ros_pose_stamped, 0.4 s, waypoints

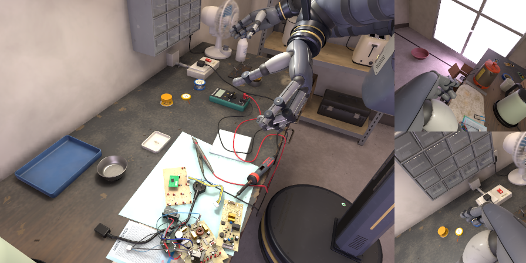R 554 -19 1066, 43 70 -57, 75 -63 -20, 96, tips 15 -12 123, 21 106 124, 4 106 125, -13 107 122, -28 104 102. L 355 474 1137, 62 54 -58, 70 -70 10, 92, tips 15 12 123, 19 -106 124, 4 -84 123, -13 -91 122, -28 -98 105. Camera 269 852 1383, 34 -68 -65, -88 -48 4
right_pose: {position: {x: 0.5538, y: -0.0194, z: 1.0661}, orientation: {x: -0.823, y: -0.331, z: -0.371, w: 0.274}}
right_gripper: {position: 0.0960}
right_thumb: {thumb_x: 0.0149, thumb_y: -0.0120, thumb_z: 0.1231}
right_index: {index_x: 0.0211, index_y: 0.1056, index_z: 0.1243}
right_middle: {middle_x: 0.0039, middle_y: 0.1063, middle_z: 0.1253}
right_ring: {ring_x: -0.0126, ring_y: 0.1067, ring_z: 0.1216}
right_little: {little_x: -0.0282, little_y: 0.1043, little_z: 0.1022}
left_pose: {position: {x: 0.3548, y: 0.4741, z: 1.1366}, orientation: {x: -0.812, y: -0.360, z: -0.440, w: 0.136}}
left_gripper: {position: 0.0918}
left_thumb: {thumb_x: 0.0150, thumb_y: 0.0120, thumb_z: 0.1231}
left_index: {index_x: 0.0192, index_y: -0.1055, index_z: 0.1242}
left_middle: {middle_x: 0.0038, middle_y: -0.0841, middle_z: 0.1227}
left_ring: {ring_x: -0.0127, ring_y: -0.0906, ring_z: 0.1224}
left_little: {little_x: -0.0277, little_y: -0.0978, little_z: 0.1053}

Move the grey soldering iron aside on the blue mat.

right_pose: {position: {x: 0.5538, y: -0.0195, z: 1.0661}, orientation: {x: -0.823, y: -0.331, z: -0.371, w: 0.274}}
left_pose: {position: {x: 0.3549, y: 0.4740, z: 1.1366}, orientation: {x: -0.812, y: -0.360, z: -0.440, w: 0.136}}
left_gripper: {position: 0.0718}
left_index: {index_x: 0.0157, index_y: -0.1056, index_z: 0.1242}
left_middle: {middle_x: 0.0058, middle_y: -0.0431, middle_z: 0.0787}
left_ring: {ring_x: -0.0097, ring_y: -0.0397, ring_z: 0.0704}
left_little: {little_x: -0.0219, little_y: -0.0391, little_z: 0.0628}
